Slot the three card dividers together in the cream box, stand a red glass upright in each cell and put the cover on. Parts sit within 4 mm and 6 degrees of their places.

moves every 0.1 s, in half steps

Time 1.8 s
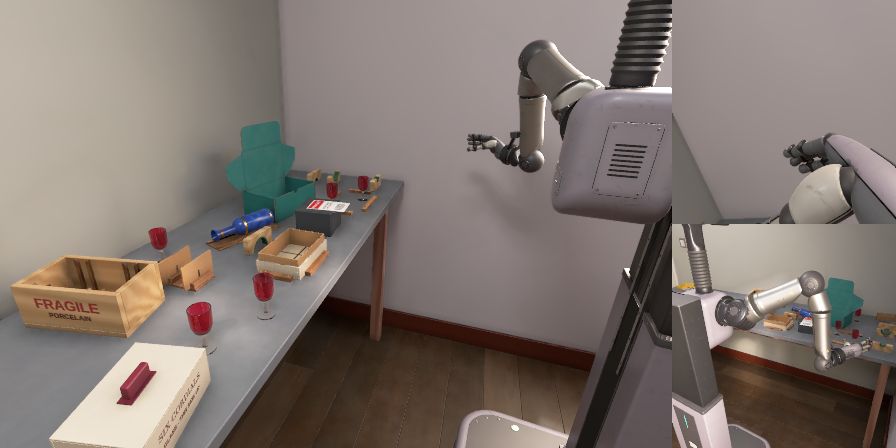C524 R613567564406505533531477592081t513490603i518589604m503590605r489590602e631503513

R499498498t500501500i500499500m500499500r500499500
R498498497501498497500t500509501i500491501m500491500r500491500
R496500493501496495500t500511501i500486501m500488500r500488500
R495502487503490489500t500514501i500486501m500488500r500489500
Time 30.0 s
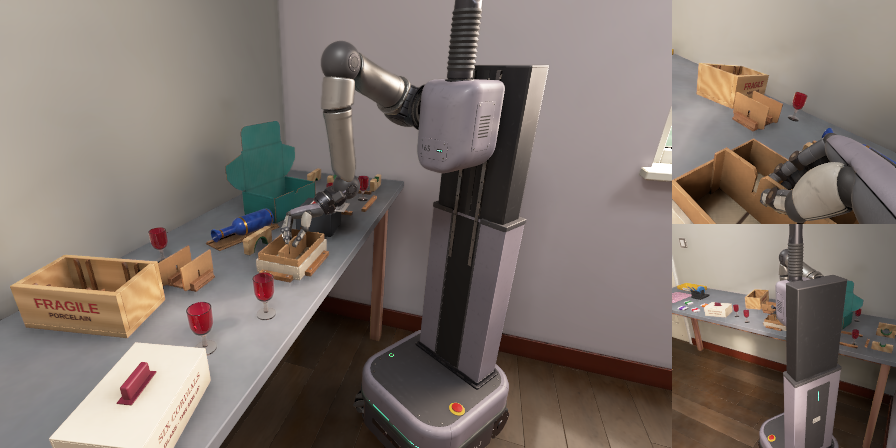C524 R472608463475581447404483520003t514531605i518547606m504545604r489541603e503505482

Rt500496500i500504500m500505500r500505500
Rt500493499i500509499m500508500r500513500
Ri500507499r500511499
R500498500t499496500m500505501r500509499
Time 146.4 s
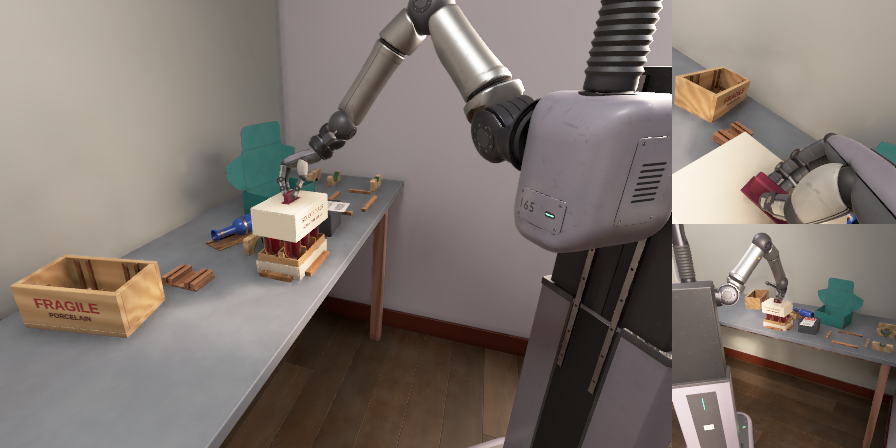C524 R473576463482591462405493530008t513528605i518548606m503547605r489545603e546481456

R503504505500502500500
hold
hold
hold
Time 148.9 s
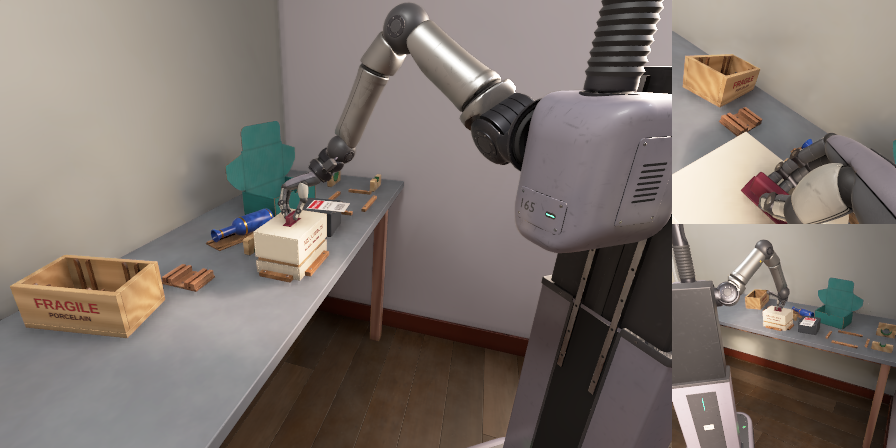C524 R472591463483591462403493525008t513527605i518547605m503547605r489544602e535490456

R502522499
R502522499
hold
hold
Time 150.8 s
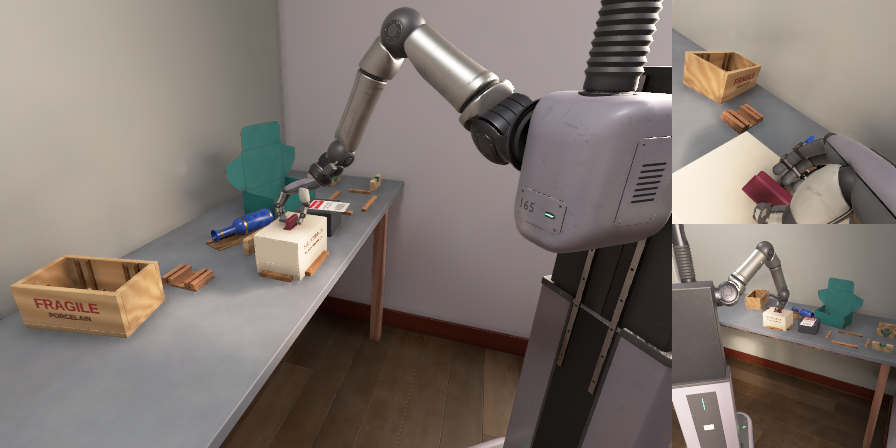C524 R472593463483591462403493525031t512518604i518561605m503560605r489562602e534492457

R502464499
R503444498
R511424496e516450452
R529412495e511440424
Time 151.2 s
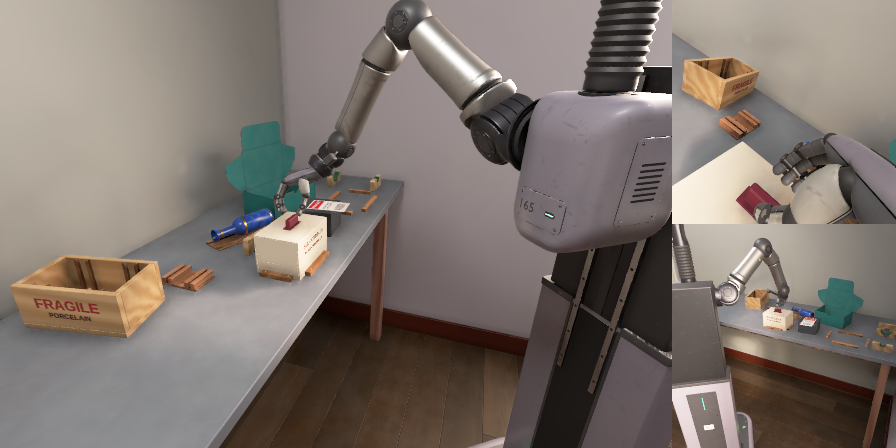C524 R473586463483591462403493525031t512518604i518561605m503561605r489562602e536487454

R545408490e509438404
R560412488e510444397
R560426488e508458407
R552444490e506472427
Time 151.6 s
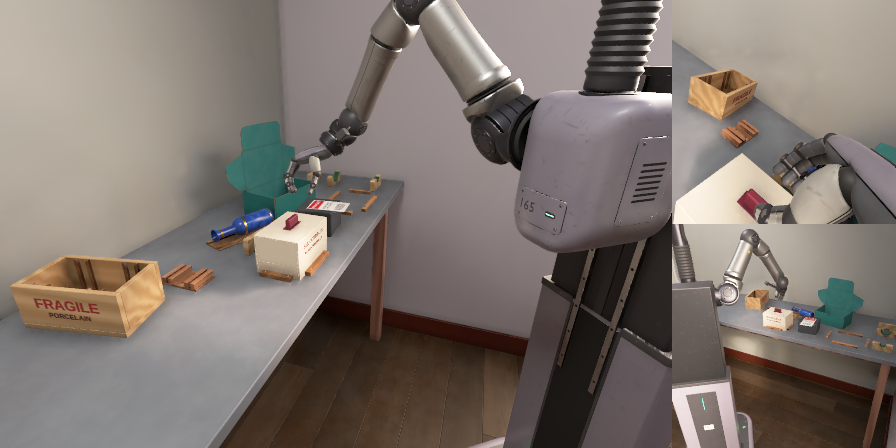C524 R479574462483591462404493525031t512518604i518561605m503561605r489562602e538477439

R535464493e502486452
hold
hold
hold
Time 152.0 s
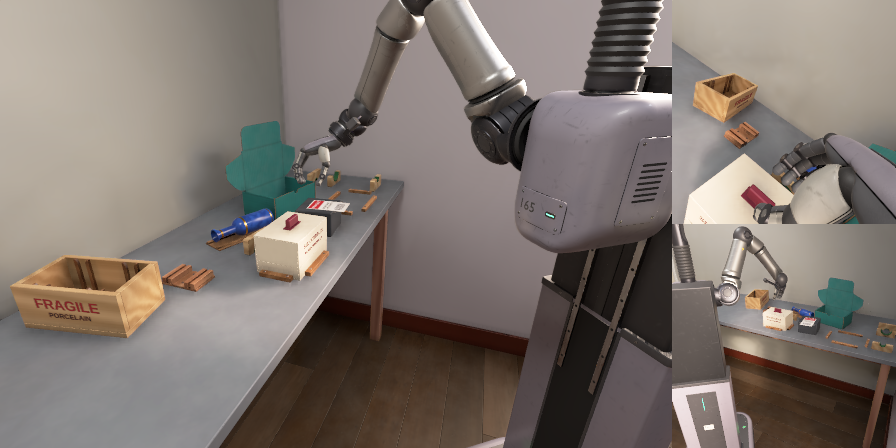C524 R485568462483591462404493525031t512518604i518561605m503561605r489562602e539475432

hold
hold
hold
hold
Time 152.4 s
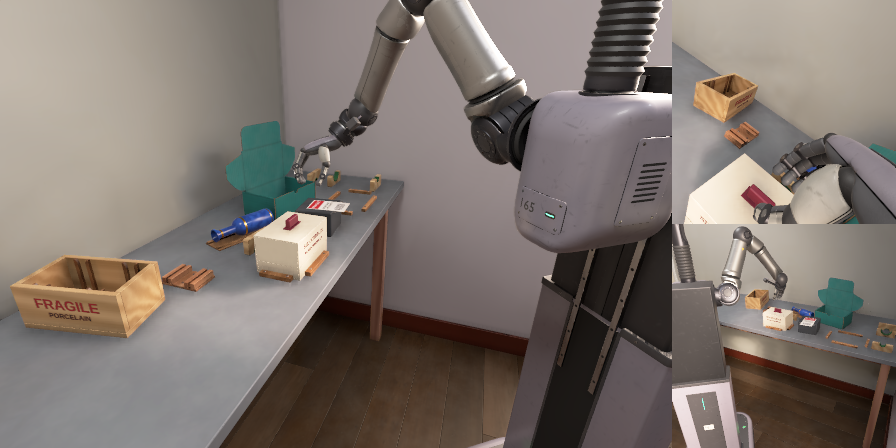C524 R485568462483591462403493525031t512518604i518561605m503561605r489562602e539475432

hold
hold
hold
hold
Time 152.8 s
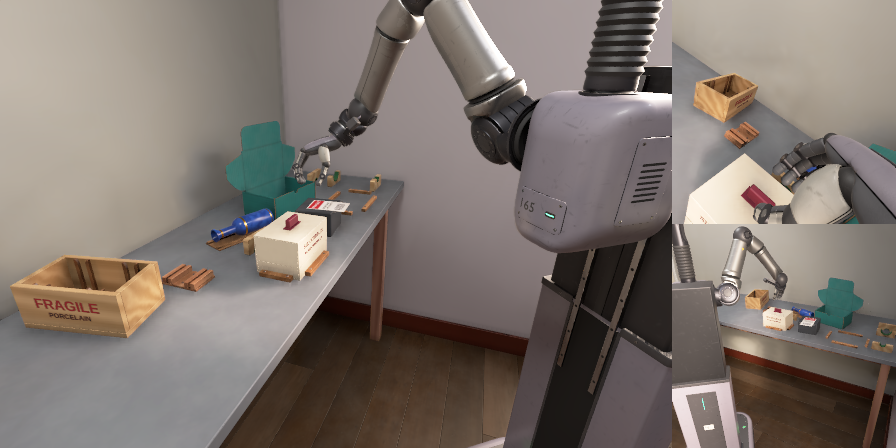C524 R485568462483591462403493525031t512518604i518561605m503561605r489562602e539475432

done
